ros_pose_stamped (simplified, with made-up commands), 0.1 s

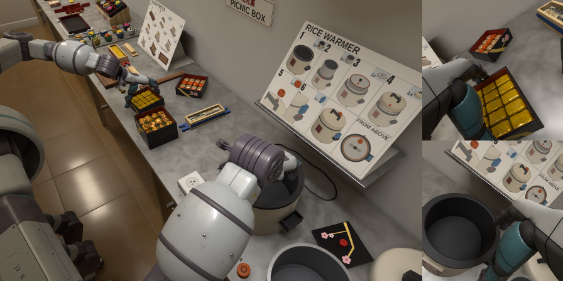R 594 -623 276, 0 0 -100, 100 0 0, 119, tips 21 -14 152, 30 130 154, 6 130 155. L 660 220 47, 0 0 -100, -100 -4 0, 119, tips 22 33 141, 30 -143 146, 6 -143 147. Base. Camera 185 -852 911, 45 53 -72, 76 -65 0
right_pose: {position: {x: 0.5943, y: -0.6231, z: 0.2757}, orientation: {x: 0.707, y: 0.707, z: 0.000, w: 0.000}}
right_gripper: {position: 0.1190}
right_thumb: {thumb_x: 0.0213, thumb_y: -0.0135, thumb_z: 0.1519}
right_index: {index_x: 0.0300, index_y: 0.1296, index_z: 0.1536}
right_middle: {middle_x: 0.0057, middle_y: 0.1302, middle_z: 0.1545}
left_pose: {position: {x: 0.6598, y: 0.2204, z: 0.0469}, orientation: {x: -0.721, y: 0.693, z: 0.000, w: 0.002}}
left_gripper: {position: 0.1190}
left_thumb: {thumb_x: 0.0215, thumb_y: 0.0325, thumb_z: 0.1409}
left_index: {index_x: 0.0297, index_y: -0.1430, index_z: 0.1458}
left_middle: {middle_x: 0.0058, middle_y: -0.1426, middle_z: 0.1471}
base: {forward: 0.0000, left: 0.0000, turn_left: 0.000}

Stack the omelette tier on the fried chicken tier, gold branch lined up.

right_pose: {position: {x: 0.5943, y: -0.6231, z: 0.2758}, orientation: {x: 0.707, y: 0.707, z: 0.000, w: 0.000}}
left_pose: {position: {x: 0.6594, y: 0.2203, z: 0.0465}, orientation: {x: -0.721, y: 0.693, z: 0.000, w: 0.002}}
left_thumb: {thumb_x: 0.0215, thumb_y: 0.0315, thumb_z: 0.1409}
left_index: {index_x: 0.0298, index_y: -0.1390, index_z: 0.1468}
left_middle: {middle_x: 0.0058, middle_y: -0.1416, middle_z: 0.1471}
base: {forward: -0.0001, left: 0.0001, turn_left: 0.000}
